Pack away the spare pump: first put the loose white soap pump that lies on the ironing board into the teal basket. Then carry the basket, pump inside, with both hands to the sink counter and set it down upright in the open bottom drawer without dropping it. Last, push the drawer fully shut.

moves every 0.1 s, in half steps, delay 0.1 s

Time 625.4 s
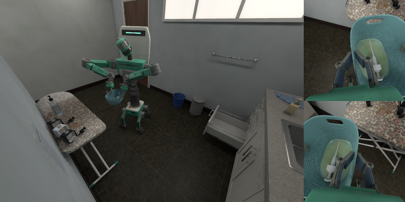C535 R387666520496575434405519527003e315596583 L424666510468575442406481527004e517591527

B479573512
B480571511
B480569511
B481568511
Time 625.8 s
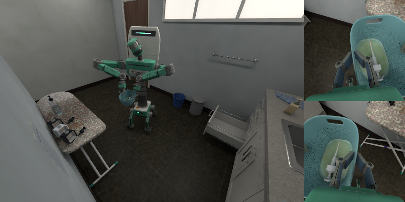C535 R424666519499575434405519523003e349596579 L460666510470575441405481524004e553591529

B481566511
B482564510
B482562510
B484560510
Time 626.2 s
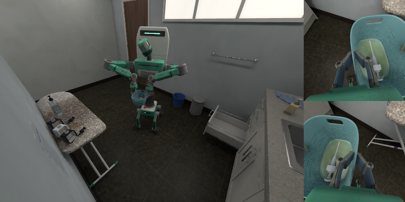C535 R457666518501575434404519520003e380596576 L494666510472575441404481521004e586591533

B485556509
B485553508
B485550508
B487547508
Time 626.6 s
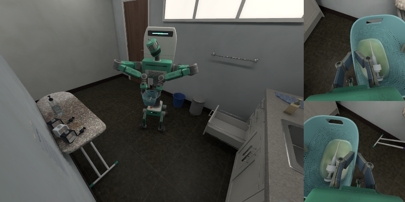C535 R485666518502575434403519518003e407596574 L523666511474575440404481518004e614591537

B488544507
B489539506
B490536506
B491532505
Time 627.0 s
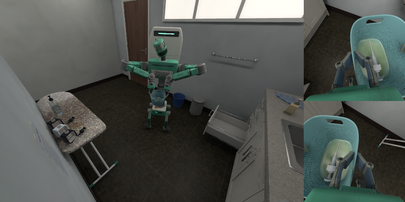C535 R507666519504575434403519516003e427596574 L545666513475575439403481516004e635591541

B492528504
B494523504
B495519504
B496515503
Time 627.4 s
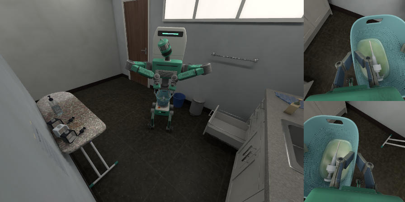C535 R521666520505575434403519514003e441597573 L559666515476575439403481515004e649591543

B497511501
B498506501
B500503501
B503504506
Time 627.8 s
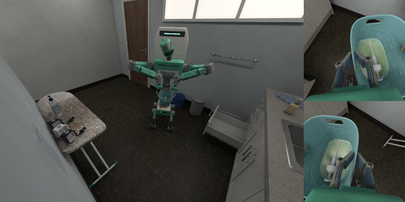C535 R527666521505575434403519514003e446597573 L565666515476575439403481514004e654591544

B506510515
B509517525
B513524534
B517530542
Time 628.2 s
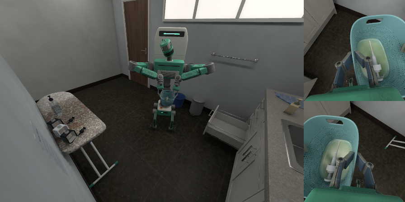C535 R534666517509575434402520510003e452597566 L571666513479575438402482510004e662591545

B520536550
B522541558
B524545565
B526549571
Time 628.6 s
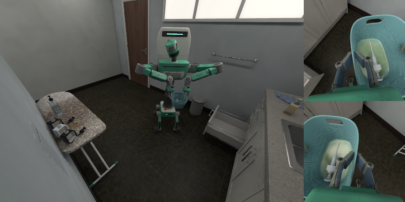C535 R567666504517575436402519496003e479596541 L605666506488575436402481496004e689591551

B528552576
B529555580
B529557582
B530559583
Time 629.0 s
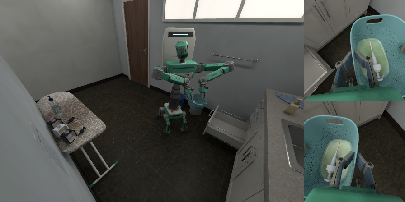C535 R618666495531575442405519474003e524596511 L655666504502576434405481475004e727591567

B530559584
B530559583
B529558582
B528555578
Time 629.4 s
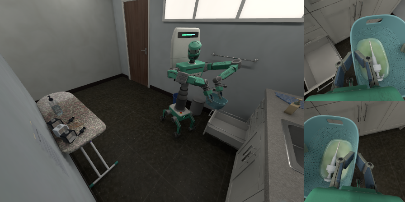C535 R676666498544575451414519452003e581596491 L709666516518576437414481453004e764591595

B527552575
B525548569
B523543563
B521539556
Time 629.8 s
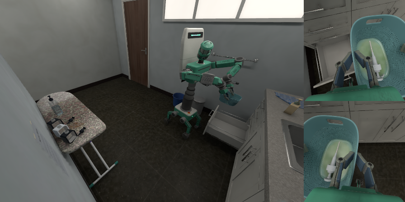C535 R727666513554575462427519434003e634596485 L755666538531575442427481435004e790591626

B518533549
B515528540
B512521531
B509515522
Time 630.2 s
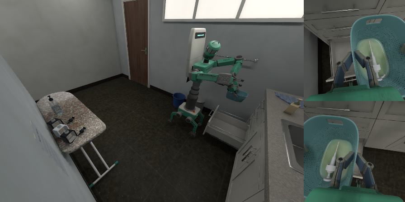C535 R758666529559575470437518424003e670596487 L782666558539575447437481425004e804591650

B505508512
hold
hold
hold
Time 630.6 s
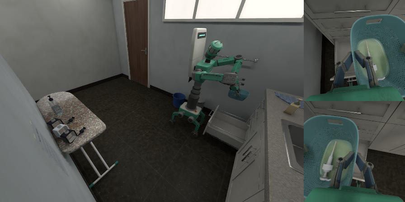C535 R766666534560575472441519422003e680596489 L789666565542575449440481422004e807591657

hold
hold
hold
hold
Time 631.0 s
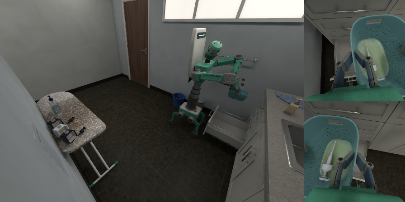C535 R765666533560575473441519422003e680596489 L789666564542575450440481422004e807591657

hold
hold
R497498501 L497498501500500500500
R497502501 L499502502
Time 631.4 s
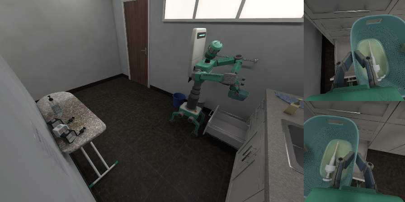C535 R766666534560575472441519422003e681596489 L789666564542575449440481422004e807591657

R499510502e502516501 L499510502e501516498
R499522502e502528501 L499522502e500528500
R499534502e502540501 L499534502e500540500
R497542501e502546501 L497540501e501546498
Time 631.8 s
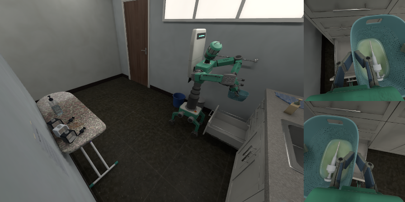C535 R766669534560575473441519422003e681599489 L789669564542576449440481422004e807594657

R497550501e504550500 L497550501e502552497
R497548501e504550500 L499548502e502550497
R499538502e502544501 L500538500e501544498
R499534502e502542501 L499534502e500540500
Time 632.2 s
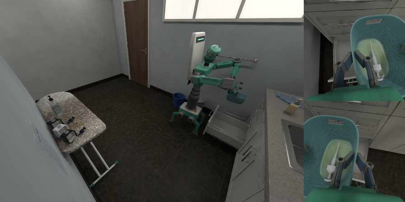C535 R765680534560575473441519422003e681609489 L789680564542576449440481422004e808604656

R497534501e500540500 L497534501e500540500
R497538501e500542500 L497538501e501544498
R500536500e500542500 L500536500e500542500
R499538502e502544501 L499538502e500544500
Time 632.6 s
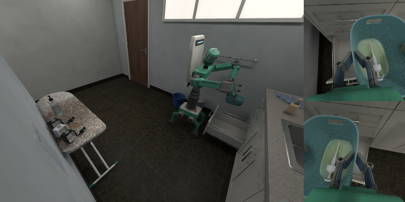C535 R765688534560575473441519422003e681618489 L789688564542575449440481422004e808612656

R499538502e502546501 L499540502e500546500
R497542501e502548501 L497542501e501548498
R499540502e500546500 L499540502e501546498
R499540502e502544501 L499538502e501544498
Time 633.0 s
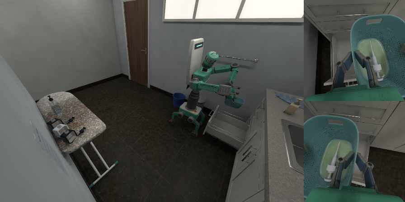C535 R766697534560575473441519422003e681627489 L789697564542575449440481422004e808621656

R499536502e500542500 L499536502e500542500
R497536501e500544500 L497538501e500544500
R497540501e500546500 L498540499e501546498
R499540502e502546501 L499540502e501546498
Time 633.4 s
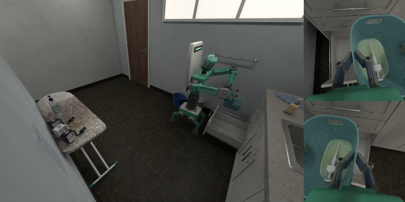C535 R766706534560575473441519422003e681636489 L789706564542575449440481422004e807630657

R499538502e502544501 L499538502e500544500
R499536502e500544500 L499536502e500544500
R497530501e498540499 L497530501e499540502
R500520500e497530501 L500520500e499530502
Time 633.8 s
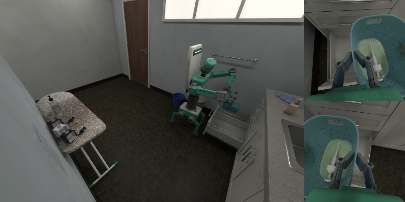C535 R766715534560575473441519422003e681645489 L789715564542575449440481422004e808639657

R499508502e498518499 L499508502
Re502506501
L497498501
hold
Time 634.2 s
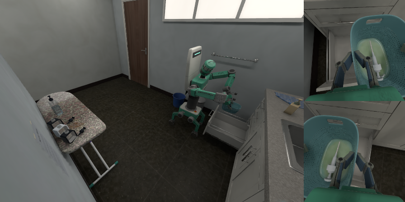C535 R766718534560575473441519422003e680648489 L789718564542575449440481422004e807643657

hold
R500500500 L500500500
R503506499 L503506499
R506518497500502500500 L506516497
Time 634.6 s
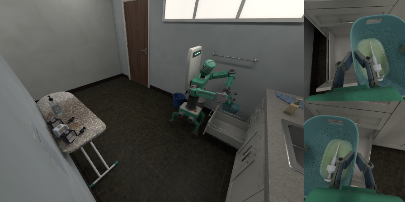C535 R766718534560575473441519422003e681648489 L789718564542575449440481422004e807643657

R513536493 L516536493
R521554491 L522556489
R527572488500502500500 L528572486
R531582485 L534582484
